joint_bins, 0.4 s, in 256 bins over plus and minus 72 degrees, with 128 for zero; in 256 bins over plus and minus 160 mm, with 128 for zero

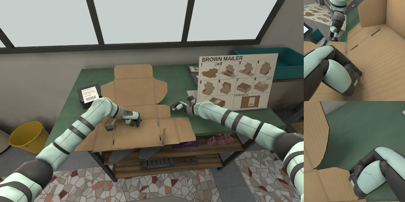R joints 42 51 -54 82 95 -25 72, 567 -156 866, 5 92 -40, 88 -23 -41, 0, tips 18 37 68, 15 40 105, 5 36 63. L joints 42 23 -34 80 95 -77 -20, 486 21 853, -7 -18 -98, -23 96 -16, 0, tips 18 -37 67, 14 -41 104, 5 -37 63. Torso joints 283. Base. Head -6 41. Camera 119 -10 1412, 69 -8 -72, -11 -99 1

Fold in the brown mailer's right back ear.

128 129 127 129 126 128 131 0 128 128 128 128 128 128 128 128 128 128 128 128 128 128 128 128 0 128 128 128 128 126 128 128 128 128 128 128 128 128 128 128
